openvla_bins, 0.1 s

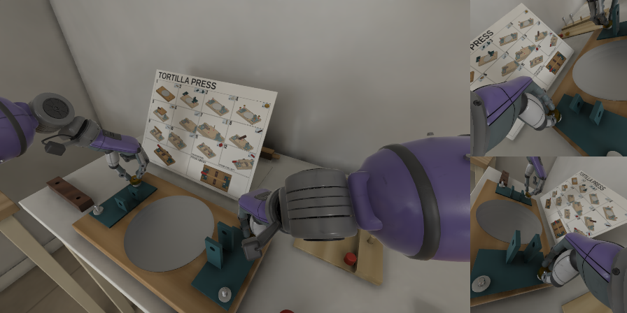R 36 158 425, 0 80 59, -41 -54 73, 10, tips 13 34 124, 23 59 126, 7 60 124, -10 40 66. L -274 48 572, 0 80 60, -87 29 -39, 12, tips 15 -33 125, 23 -60 125, 6 -60 125, -10 -40 66. Base. Camera 446, 0 -81 -59

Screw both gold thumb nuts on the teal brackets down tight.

128 127 127 129 164 154 32 128 128 128 128 128 127 128 128 128 128 128 128 128 127 127 127 161 152 30 128 128 128 128 128 128 128 128 128 128 128 128 128 128 128
